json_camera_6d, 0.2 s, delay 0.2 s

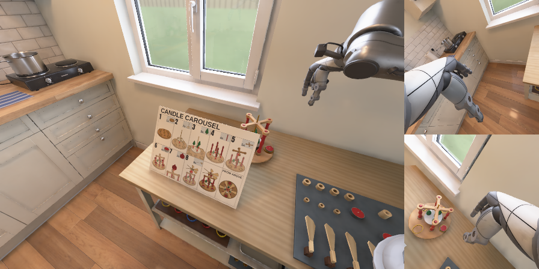R 358 -129 528, 0 75 66, 19 -64 74, 30, tips 13 19 134, 16 83 135, 7 47 80, -11 44 71. L -539 -33 282, 1 75 66, 41 60 -69, 104, tips 9 10 133, 25 -112 135, 6 -113 135, -11 -113 131. Base. Camera 1388, 0 -75 -66
{"right": {"position": [0.358, -0.129, 0.528], "rotation": [-0.981, -0.125, 0.148, 0.193, -0.644, 0.740], "gripper": 0.030, "thumb": [0.013, 0.019, 0.134], "index": [0.016, 0.083, 0.135], "middle": [0.007, 0.047, 0.080], "ring": [-0.011, 0.044, 0.071]}, "left": {"position": [-0.539, -0.033, 0.282], "rotation": [0.911, -0.277, 0.307, 0.413, 0.600, -0.685], "gripper": 0.104, "thumb": [0.009, 0.010, 0.133], "index": [0.025, -0.112, 0.135], "middle": [0.006, -0.113, 0.135], "ring": [-0.011, -0.113, 0.131]}, "base": [0.000, 0.000, 0.000]}

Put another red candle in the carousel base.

{"right": {"position": [0.404, -0.054, 0.522], "rotation": [-0.972, 0.154, -0.175, -0.233, -0.640, 0.732], "gripper": 0.030, "thumb": [0.013, 0.019, 0.134], "index": [0.016, 0.082, 0.135], "middle": [0.007, 0.047, 0.080], "ring": [-0.011, 0.044, 0.071]}, "left": {"position": [-0.538, -0.033, 0.280], "rotation": [0.911, -0.277, 0.307, 0.413, 0.600, -0.685], "gripper": 0.104, "thumb": [0.009, 0.010, 0.133], "index": [0.025, -0.112, 0.135], "middle": [0.006, -0.113, 0.135], "ring": [-0.011, -0.113, 0.131]}, "base": [0.000, 0.000, 0.000]}
